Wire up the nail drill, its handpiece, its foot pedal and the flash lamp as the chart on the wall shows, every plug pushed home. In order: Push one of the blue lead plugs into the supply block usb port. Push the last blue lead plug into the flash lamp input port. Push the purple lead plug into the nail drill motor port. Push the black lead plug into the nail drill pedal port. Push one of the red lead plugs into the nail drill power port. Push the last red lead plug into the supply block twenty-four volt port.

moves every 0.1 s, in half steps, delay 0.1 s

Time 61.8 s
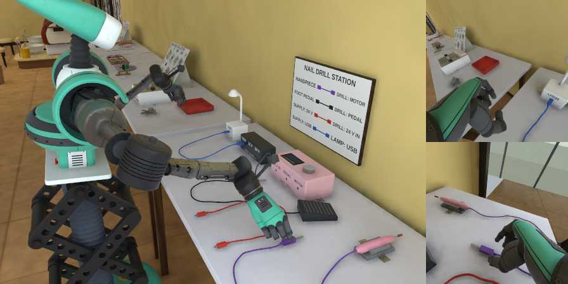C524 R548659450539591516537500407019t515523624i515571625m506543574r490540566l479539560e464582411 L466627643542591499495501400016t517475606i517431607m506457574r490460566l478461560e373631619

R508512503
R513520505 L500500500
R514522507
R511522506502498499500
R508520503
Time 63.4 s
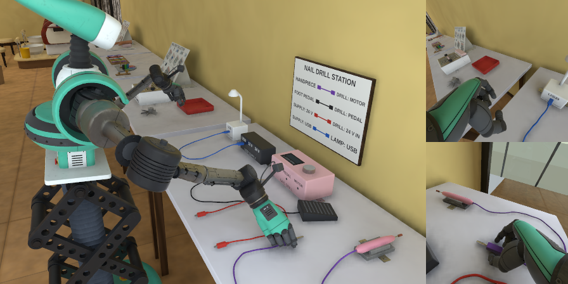C524 R552666452539591516538500407015t515526624i515567625m506543574r490540566l479539560e469585415 L466628643542591499495501400016t517475606i517431607m506457574r490460566l478461560e373631619

Ri500495500
Rt500503500i500495500
Rt499503500i500495500
Rt499503500i500495500
Rt500503500i501495500
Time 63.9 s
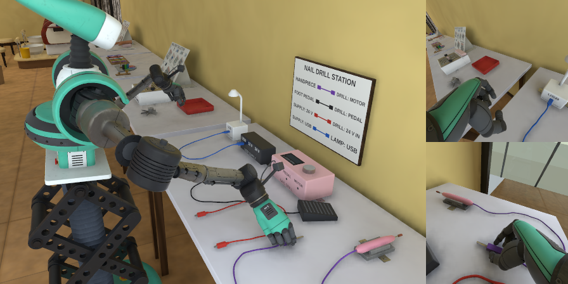C524 R552666452539591516538500407006t515531624i516560626m506543574r490540566l479539560e469585415 L466628643542591499495501400016t517475606i517431607m506457574r490460566l478461560e373631619

Rt500504500i500494500
Rt500501500i500498499
Rt501505499i501494498m500500499r500500499l500500499
Rt501510497i502490496m500500497r500500497l501500497
Rt501512496i502489496
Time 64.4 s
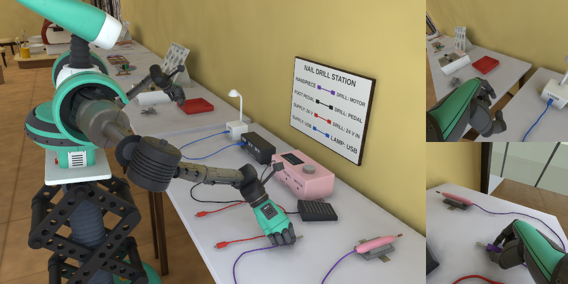C524 R552666452539591516538500407004t515532624i516557626m506544573r490540565l479539559e469585415 L466628643542591499495501400016t517475606i517431607m506457574r490460566l478461560e373631619

R500498500t501512496i502489496m500500497r500500497l501501497
R500484500t502513496i502487495m500500497r500500497l501500497
R498466501m500500497r500500497
R498448514m500500497r500500497l500500498
R498434529m500500497r500500497l500500498
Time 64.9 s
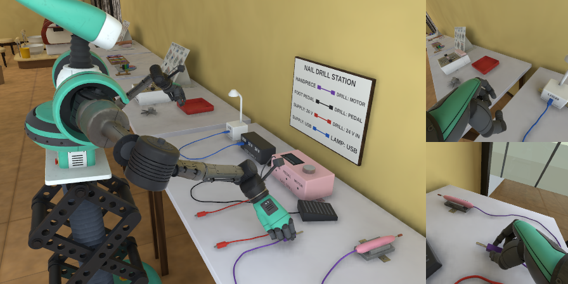C524 R552659453539591516538500407003t515532624i516557625m506544568r491540560l479540555e468583414 L466628643542591499495501400016t517475606i517431607m506457574r490460566l478461560e373631619

R495450560m500500497l500500498e521490517
R493480589m500500497r500501498l500501498
R495496606500498500500
R492500610m500501497r499501499l500501499
R490500606
